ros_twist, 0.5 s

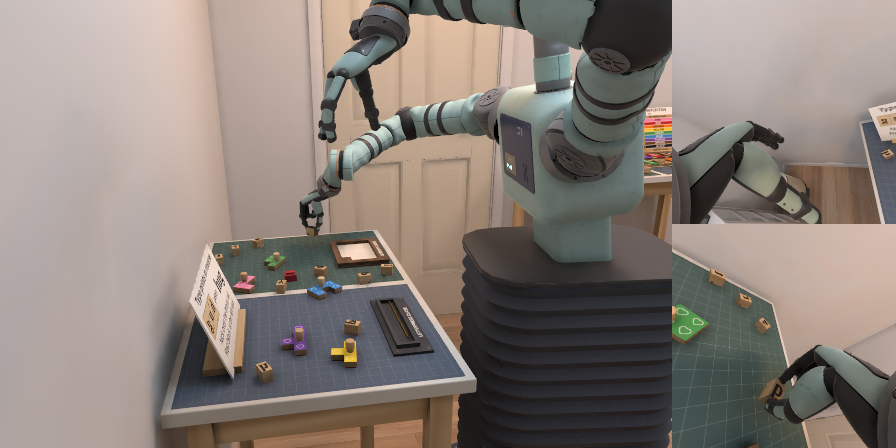R 539 -313 57, 0 0 -100, 81 -59 0, 12, tips 13 22 104, 13 57 105, 5 36 58. L 435 351 407, 0 1 -100, -64 -77 -1, 81, tips 13 10 103, 18 -89 104, 3 -90 105. Base. Camera 446 1021 497, 2 -95 -31, -100 -1 -4

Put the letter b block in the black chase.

right_twist: {linear: {x: -0.077, y: 0.165, z: 0.020}, angular: {x: 0.00, y: 0.01, z: 1.53}}
right_gripper: {position: 0.000}
right_thumb: {thumb_x: 0.000, thumb_y: 0.000, thumb_z: 0.000}
right_index: {index_x: 0.000, index_y: 0.000, index_z: 0.000}
right_middle: {middle_x: 0.000, middle_y: 0.002, middle_z: -0.008}
left_twist: {linear: {x: 0.000, y: 0.000, z: 0.000}, angular: {x: 0.00, y: 0.00, z: 0.00}}
left_gripper: {position: 0.081}
left_thumb: {thumb_x: 0.000, thumb_y: 0.000, thumb_z: 0.000}
left_index: {index_x: 0.000, index_y: 0.000, index_z: 0.000}
left_middle: {middle_x: 0.000, middle_y: 0.000, middle_z: 0.000}
cmd_vel: {linear: {x: 0.000, y: 0.000}, angular: {z: 0.000}}
